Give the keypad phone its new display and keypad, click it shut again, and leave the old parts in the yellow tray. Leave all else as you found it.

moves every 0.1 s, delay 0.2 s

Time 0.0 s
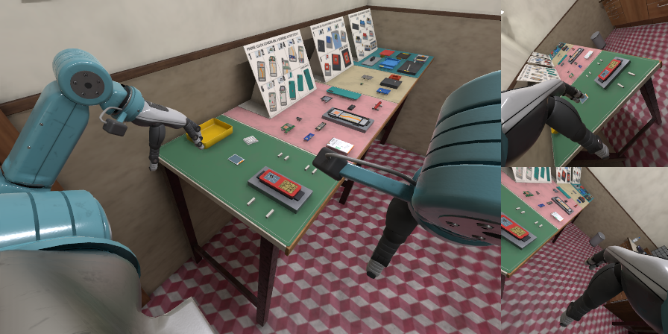C542 R548564290500600500574500568096t515488623i521606624m504606625e592529237 L460578352500600500426500432096t515512623i521394624m504394625e401577303

hold
B503500505
B512500517
B523501532
B534502547
B541502558
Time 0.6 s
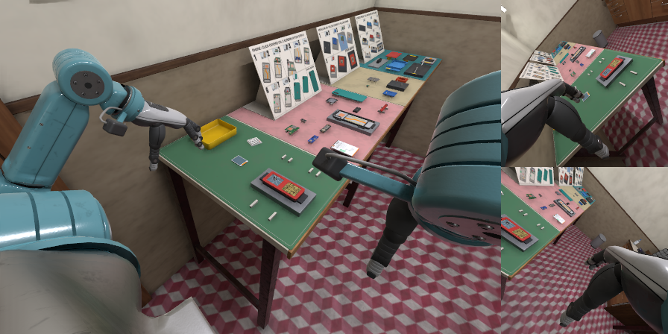C542 R548564291500600500574500568096t515488623i521606624m504606625e592529237 L460578352500600500426500432096t515512623i521394624m504394625e401577303

B546502564
B547503566
B545503564
B540503557
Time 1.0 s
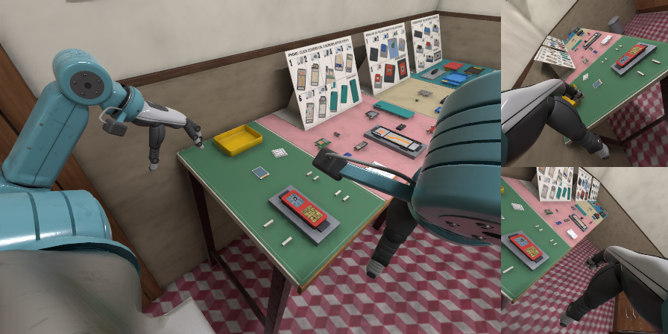C542 R548564290500600500574500568096t515488623i521606624m504606625e592529237 L460578352500600500426500432096t515512623i521394624m504394625e400577303

B533502547
B523501533
B512500517
hold
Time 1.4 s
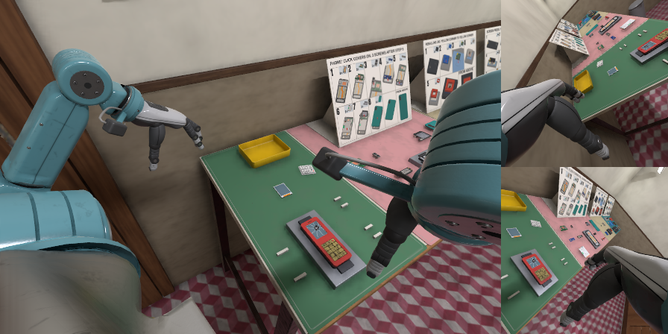C542 R548564290500600500574500568096t515488623i521606624m504606625e592529236 L460578352500600500426500432096t515512623i521394624m504394625e400577302

hold
hold
hold
hold
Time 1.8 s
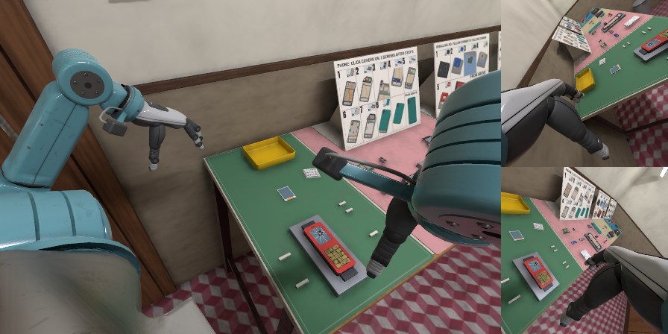C542 R548564290500600500574500568096t515488623i521606624m504606625e592529237 L460578352500600500426500432096t515512623i521394624m504394625e401577303

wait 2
Li499500500m500507500
Li497500500m500533494
Li495500500m501555473
Li495500500m502550457
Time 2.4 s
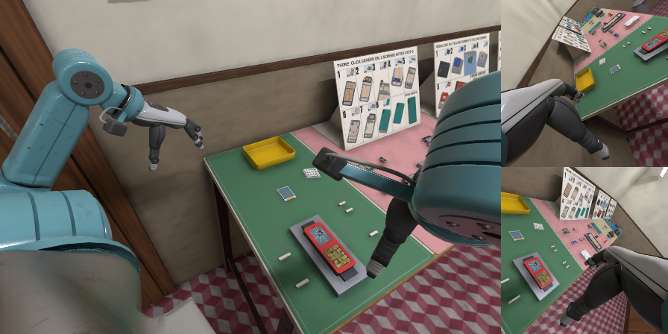C542 R548564290500600500574500568096t515488623i521606624m504606625e592529237 L460578352500600500426500432096t515512623i521394624m504399625e401577303

Lm502526461
Lm501508479
Lm500502493
Lm500501495
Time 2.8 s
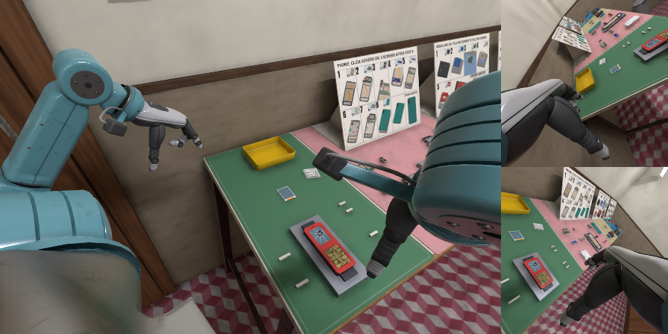C542 R548564290500600500574500568096t515488623i521606624m504606625e592529237 L460578352500600500426500432072t515512623i515395624m506456581e401577303

Lm500500496
R500501501t500503501i500497501m500497500 L502501500t500497501i500509502
R499506504500501500500t500508501i500492501m500491500e498495501 L507504499500501500500t500491502i500514502
R498514509500503500500t500512501i500489501m500488500e494489503 L516509498500503500500t500489501i500516497
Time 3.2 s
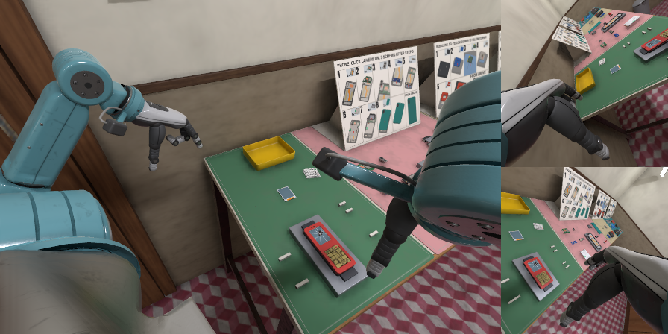C542 R548564290500600500574500568096t515488623i521606624m504606625e592529237 L460578352500600500426500432071t515512623i515395624m506457575e401577303

R497524517500506500500t500512500i500488500m500488500e490486506 L528515497499505499500t500488500i500512492
R496532523500507500500t500511500i500489500m500489500e483489512 L539521495499507499500t500491497i500510485
R496537526500508500500t500505500i500497500m500498500e481502516 L545524494499508499500t500491492i501507487
R495538527501509500500t501518500i500489500m500493500e480518519 L547525494499508498500t500488485i500503493
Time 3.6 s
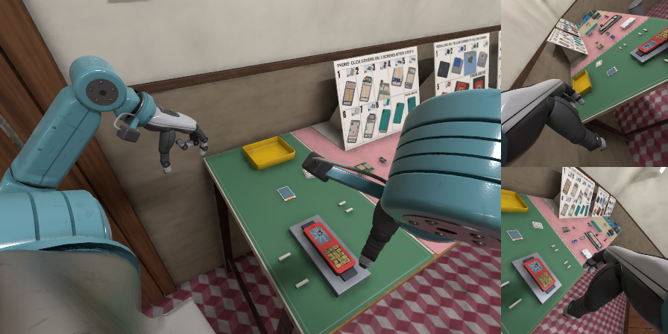C542 R547572296500600500578500563075t515502624i521591626m504592625e588524240 L469583351500600499423500436047t515499624i515416619m506457574e401576306

R495539528501509500500t500503500i500499500m500499500e479529520 L548525494499508498500t501490489i500500501
R495540527501509500500t500512499i500493499m500495499e478532518 L548526494499508498500t500494501i501507497m500500498
R495538524501508500500t499494500i500503500m500499500e478535515 L547525495499508498500t499502501i500502497m501500500
R495534520501506500500e481533511 L542522495499507498500t499500497i500499500
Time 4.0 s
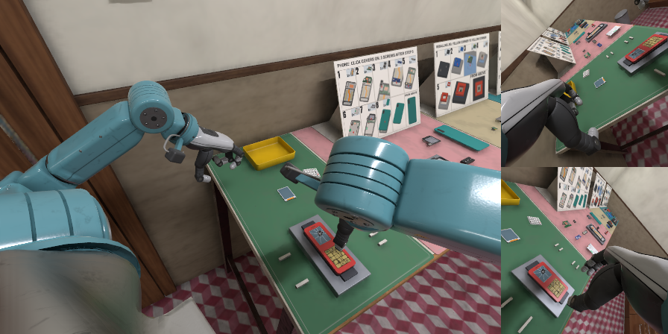C542 R545588307500600500585500553058t516513625i521584626m504587625e578534248 L489593348501600497416499446032t516485611i516420611m506457574e405570316

R497529513500504500500t500492500m500501500e487530506 L531517496499505498500t500499492i500497500m500500501
R499523507m500501500e493525502 L520511498500504499500
R499515502e497516499 L510504499
R499509500 L504501499
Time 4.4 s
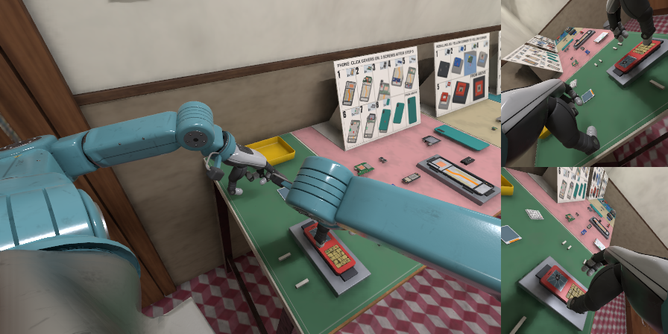C542 R544601314500600499589500546062t515509625i521586626m504586625e573544251 L503601346501600495412499453030t516485610i516422609m507457574e409562325

hold
hold
hold
hold
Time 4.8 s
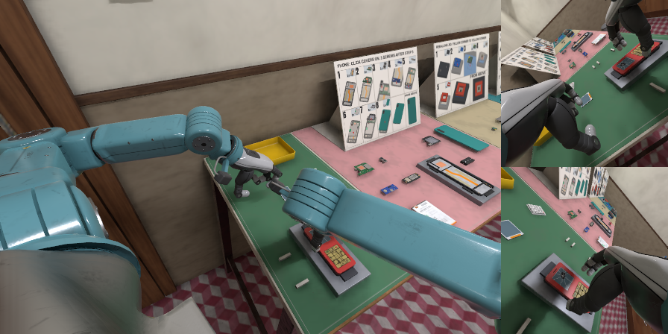C542 R544606315500600500589500545064t515507624i521586626m504586625e572549251 L506603346502600496411500455030t516484607i516422608m506457574e411561327

hold
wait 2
R500505500
R500510500500501500500e499511499
R500513500e498516499
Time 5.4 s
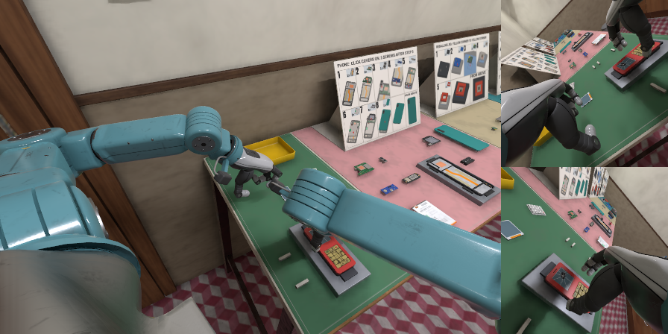C542 R544606315500600500589500546064t515507624i521586626m504586625e572549251 L506603346502600496411500455030t516484607i516422608m506457574e411561327

R500513501t500503500i500499500m500497500e498515498
R500509501t500505500i500496500m500495500
R500505500t500505500m500495500
Rt500505500i500496500m500495500
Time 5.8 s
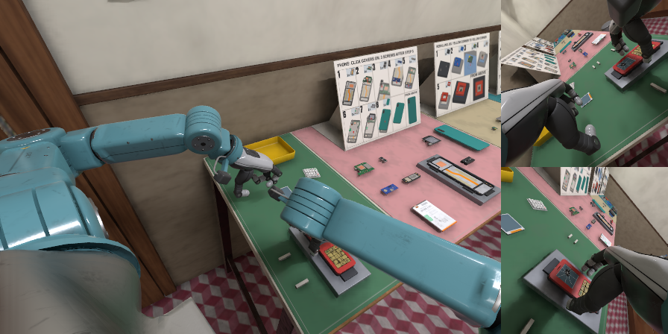C542 R544611315500600500589500545062t515509624i521586626m504585625e571554250 L506603346502600496411500455030t516484607i516422608m506457574e411561327

R501501500t500504500i500496500m500495500
Rt500504500i500496500m500495500
Rt500504500i500495500m500495500
Rt500499500i500495500m500501500
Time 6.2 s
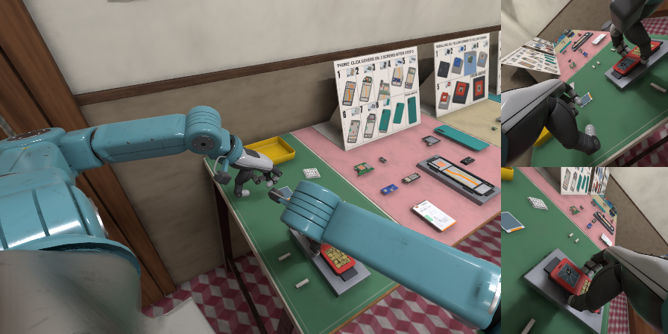C542 R544612315500600500589500545050t515514624i521580626m504578625e571555250 L506603346502600496411500455030t516484607i516422608m506457574e411561327

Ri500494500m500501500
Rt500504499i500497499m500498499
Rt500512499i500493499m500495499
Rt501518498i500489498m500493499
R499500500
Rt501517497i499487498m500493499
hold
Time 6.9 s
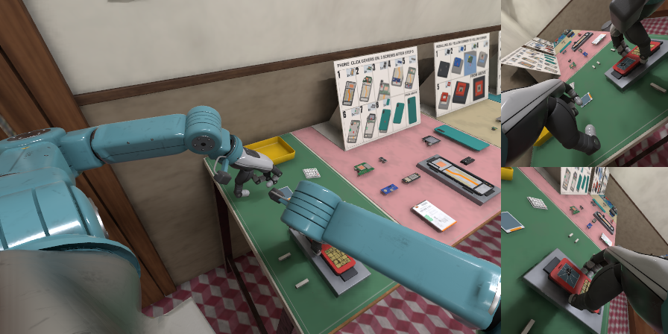C542 R544612315500600500589500545045t515516624i521576626m504577625e571555250 L506603346502600496411500455030t516484607i516422608m506457574e411561327

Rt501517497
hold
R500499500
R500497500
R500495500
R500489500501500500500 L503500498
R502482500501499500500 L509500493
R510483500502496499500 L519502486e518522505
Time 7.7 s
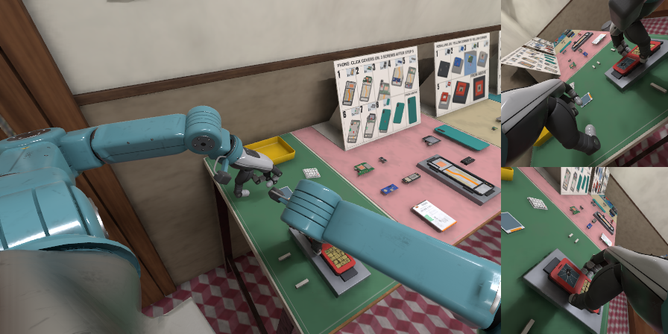C542 R544609315500600500589500545045t515516624i521576626m504577626e571554250 L506603346502600496411500455030t516484607i516422608m506457574e412561327

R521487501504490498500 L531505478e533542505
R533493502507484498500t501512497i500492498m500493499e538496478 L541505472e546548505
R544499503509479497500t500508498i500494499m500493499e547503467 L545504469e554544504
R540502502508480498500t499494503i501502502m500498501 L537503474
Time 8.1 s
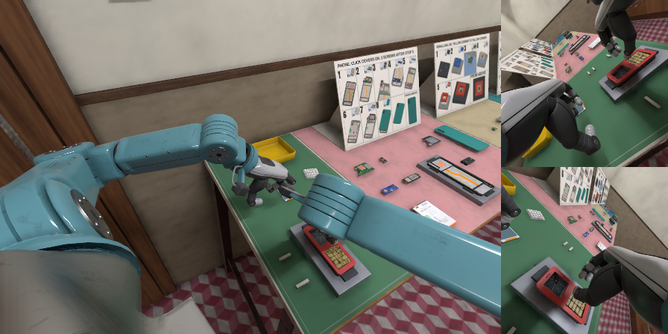C542 R552604316502600507582495557017t516534621i520563623m504569624e581550245 L518605337502600495411500455030t516484607i516422608m506457574e425575329

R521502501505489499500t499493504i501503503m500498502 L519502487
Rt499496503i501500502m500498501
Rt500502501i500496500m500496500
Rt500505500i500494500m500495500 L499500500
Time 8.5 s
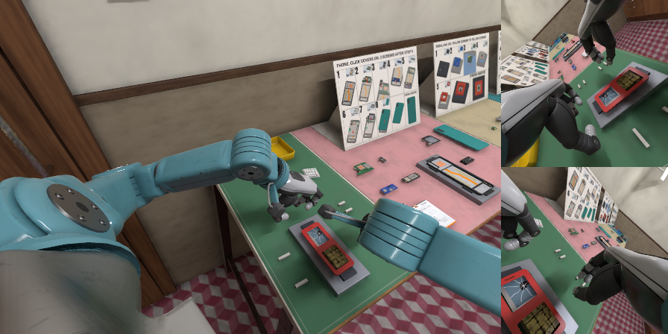C542 R563604317502599515570488570020t515530624i521564626m504565625e592551237 L528605331502600496411500455030t516484607i516422608m506457574e437583330

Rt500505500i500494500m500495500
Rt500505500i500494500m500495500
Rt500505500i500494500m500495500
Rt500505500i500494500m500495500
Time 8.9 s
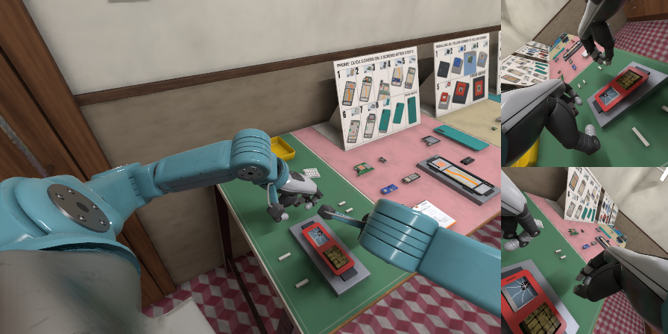C542 R563604317502599515571488570007t516536625i521556626m504559625e592551237 L528605330502600496411500455030t516484607i516422608m506457574e437583330

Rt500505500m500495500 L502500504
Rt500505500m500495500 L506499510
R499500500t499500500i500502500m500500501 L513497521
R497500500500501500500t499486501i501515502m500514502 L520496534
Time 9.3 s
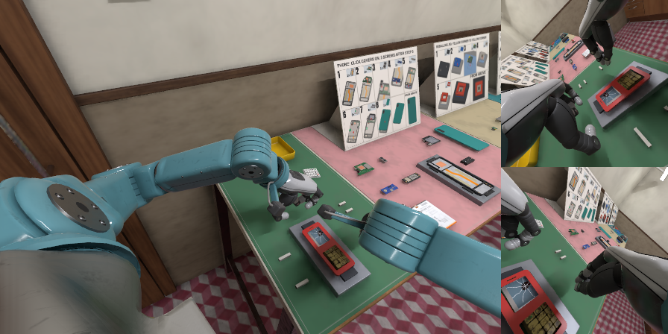C542 R563604317502599515571488570000t515540625i522552626m504553625e592551237 L528605332502600496411500455030t516484607i516422608m506457574e437583330

R494500499499503500500t500475501i501530501m500527501 L524496542
R491500499499504499500t500471499i499527499m500529499 L526495544
R489499499499505499500t500479498i499519497m500518498 L523495538
R488499498498506499500i499509498m500510498 L516497527
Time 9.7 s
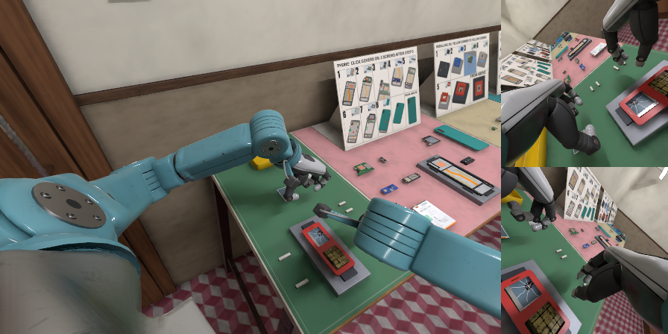C542 R560604317503599514573488567043t515519626i522577627m504576627e590551239 L538604349502600495411499455030t516484607i516422608m506457574e448581334

R487500498498506499500 L509498516
R487500499498505499500m500502500 L503499507500500499500
R487500499498505499500i500501500
R488499499499506499500
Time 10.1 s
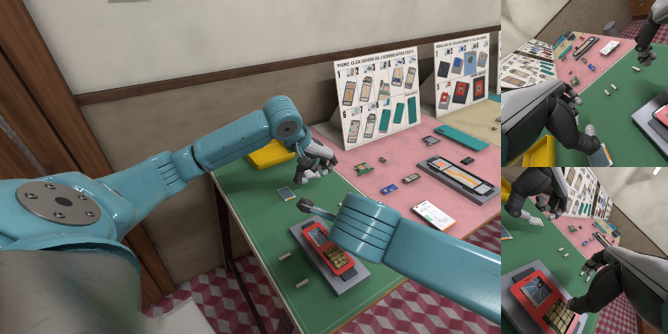C542 R555604316505599511578489562063t515508624i521586625m504586625e584551243 L543603356502600495411499455030t516484607i516422608m506457574e454580335

R488500498499506499500
R487500498498505500500
R487500499498505500500
R488500499499505499500
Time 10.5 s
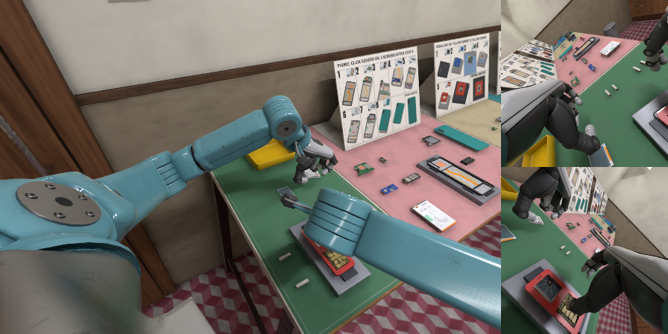C542 R550604315507599508583489555064t515508624i521586625m504586625e579552247 L543603356502600495411500455030t516484607i516422608m506457574e454580335

R488500499499505499500
R488501498498505500500
R491501499498504500500
R494502500499503500500
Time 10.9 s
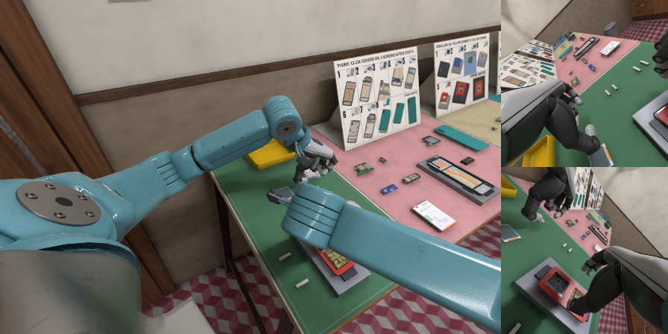C542 R545604315508599506587490549064t515508624i521586625m504586625e573552250 L543603356502600495411500455030t516484607i516422608m506457574e454580335

R497502500
hold
hold
hold
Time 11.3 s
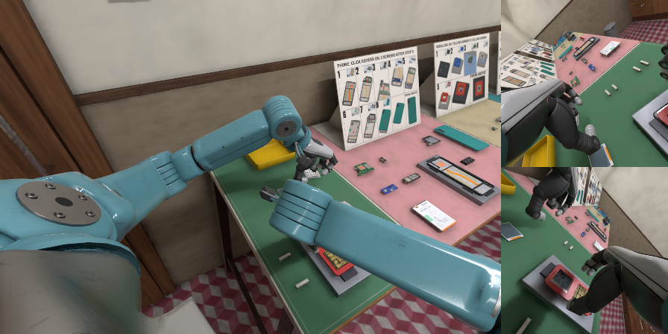C542 R543605314508600505588490547064t515508624i521586625m504586625e570553251 L543603356502600495411500455030t516484607i516422608m506457574e454580335

R500500500
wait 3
R500505500
R500510500
R500513500500500499500
R500514499t500504500i500497500m500497500
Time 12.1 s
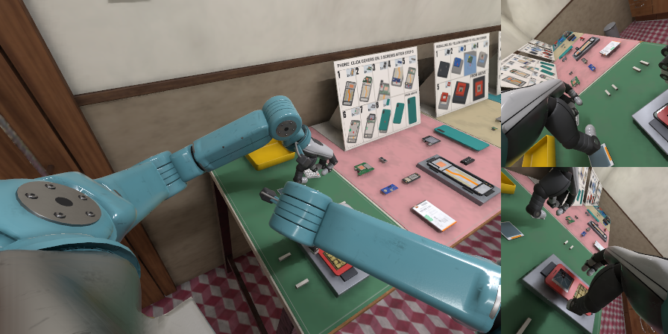C542 R543606314508600505588490547064t515508624i521586625m504586625e570553251 L543603356502600495411500455030t516484607i516422608m506457574e454580335

R500511499t500506500i500495500m500495500
R500506500t500506500i500495500m500495500
Rt500505500i500495500m500495500
Rt500504500i500495500m500495500
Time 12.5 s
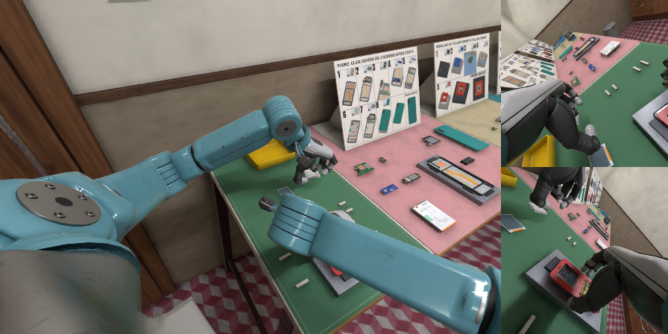C542 R543611314509599505588490547055t515512624i521582625m504582625e570556251 L543603356502600495411500455030t516484607i516422608m506457574e453580335

Rt500504500i500495500m500495500
Rt500504500i500495500m500495500
Rt500502500i500498500m500499500
Rt501509499i500495499m500498499
Rt501516498i500491499m500496499
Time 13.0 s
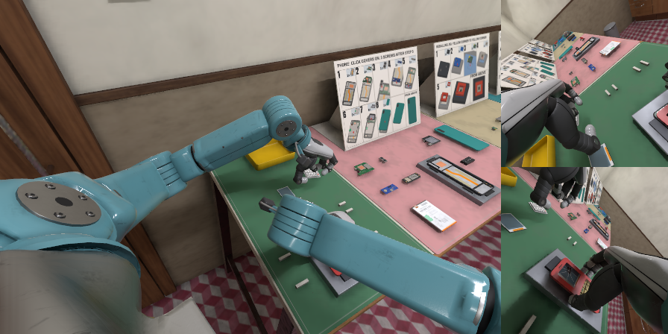C542 R543611314509599505588490547047t515515624i521577625m504577626e569556251 L543603356502600495411500455030t516484607i516422608m506457574e453580335

Rt501517497i500490498m500495498
Rt501518497i499488498m500493498
Rt501517497
Rm500493499
hold
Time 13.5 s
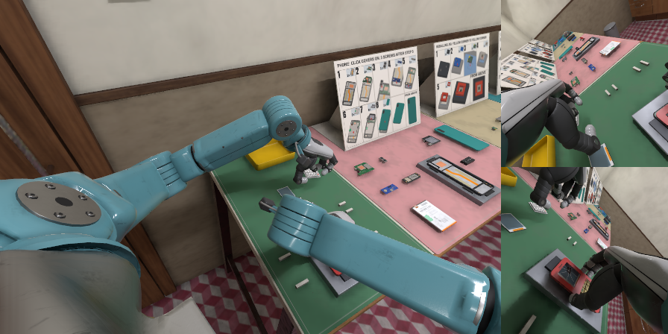C542 R543611314509599505588490547045t515517624i521577625m504577625e570556251 L543603356502600495411500455030t516484607i516422608m506457574e454580335

hold
R500499500
R500497500
R500491500
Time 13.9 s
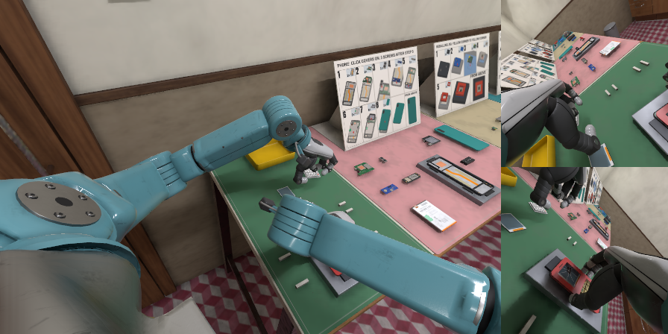C542 R543611314509599505588490547045t515517624i521577625m504577625e570556251 L543603356502600495411500455030t516484607i516422608m506457574e453580335

R502486500
R510484501502495500500e514494495
R521486502504490499500 L500500499
R536492503506483499500 L501501493
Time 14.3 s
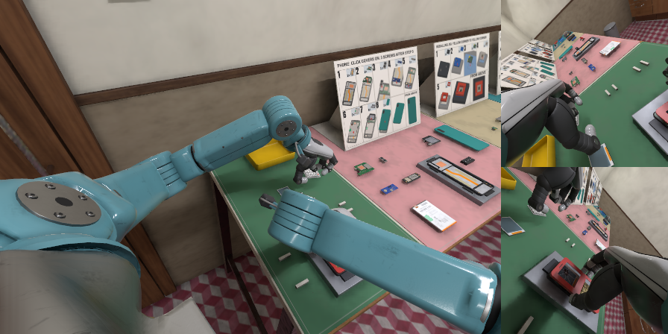C542 R543608314509599505588490547045t515517624i521576625m504577625e570554251 L543603356502600495411500455030t516484607i516422608m506457574e454580335

R547499504508477499500e554499463 L500502485
R554503504509474500500e557503452 L499503473
R555504504510473501500 L499504463
R556503504510472502500 L499505457
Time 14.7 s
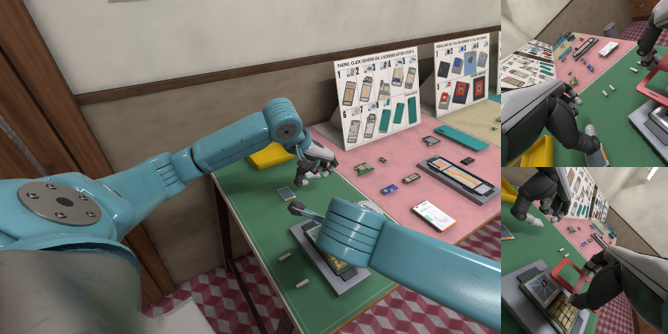C542 R560604316508598517571483568045t515517624i521576625m504577625e592552236 L543603352503600495411500455030t516484607i516422608m506457574e453582334

R556504504510472503500 L499506454
R555504504509473504500e524499456 L499507454
R550504504508475504500e515490472 L498507457
R539502503507481504500t500517497 L498508467
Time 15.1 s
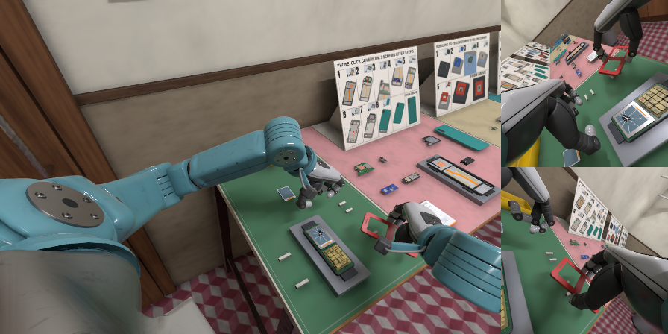C542 R580605318497595530544474586045t515517624i521576625m504577625e605551219 L542605336503600495411500455030t516484607i516422608m506457574e452585331

R527500503505487503500 L499509477
R515499503503494501500 L500508488
L500506496
L500504500
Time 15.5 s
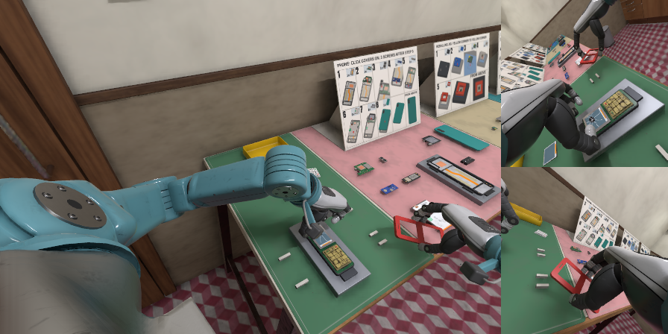C542 R596607320483592536519468593045t515517624i521576625m504577625e609544213 L541608322503600495411500455030t516484607i516422608m506457574e453590328

hold
hold
hold
hold
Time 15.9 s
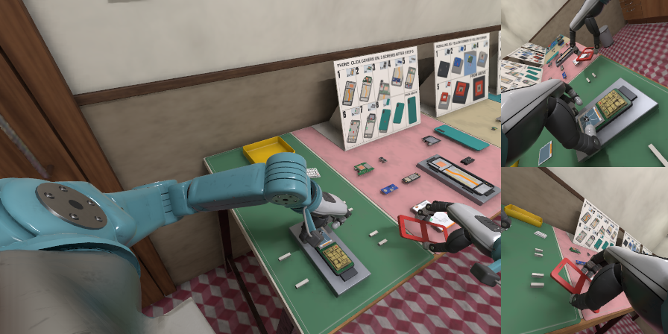C542 R597606320482591537518466592045t515517624i521576625m504577625e609543214 L541610321502600495411500455030t516484607i516422608m506457574e453591327

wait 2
L500504500
L500508500501500500500
L500510500
L500511500t500498500i500502500
L500508500t500495499i500504500
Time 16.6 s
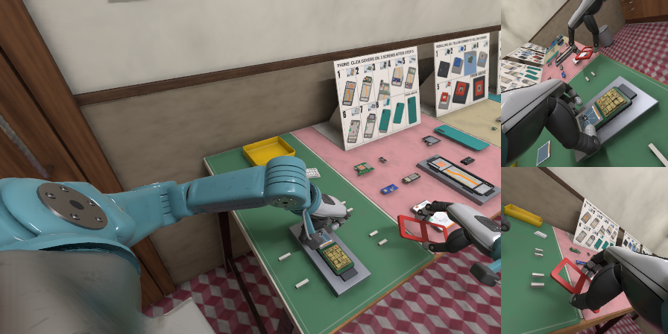C542 R597606320482591537518466592045t515517624i521576625m504577625e609543214 L542613321502600496411500455030t516484607i516422608m506457574e452592326

L500505500i500505500
Lt501495500i501505500
Lt500501500i500502500
Lt500499500i500502499m500500499
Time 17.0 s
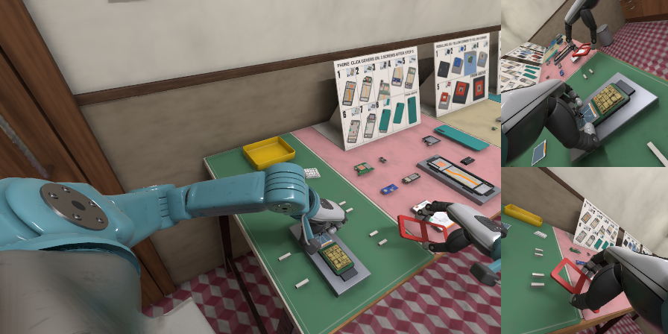C542 R597606320482591537518466592045t515517624i521576625m504577625e609543214 L542615321502600496411500455024t516481606i516426608m506457574e451592325

Lt500497499i500502499m500500497
hold
Lt500496499i500503499m500500497
Lm500500497
Lt501496499i501504499m500500497
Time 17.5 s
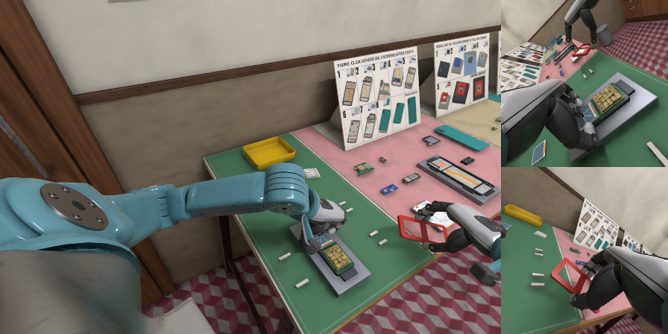C542 R597606320482591537518466592045t515517624i521576625m504577625e609543214 L541615321502600496411500455023t516480606i517428607m506457572e451592325

Lt501495499m500500497
Li501505499m500500497
hold
L501500500m500500497
